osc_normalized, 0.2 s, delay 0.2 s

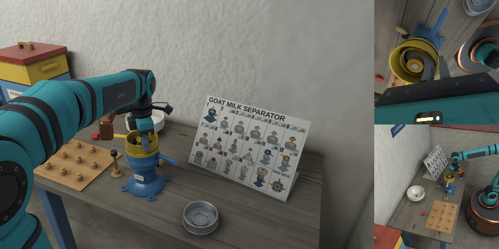R 523 103 207, 0 0 -100, -72 -69 0, 13. Camera -103 -331 724, 79 35 -50, 41 -91 0

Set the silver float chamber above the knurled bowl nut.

[-0.007, -0.062, 0.095, 0.000, 0.000, 0.000, 0.76]
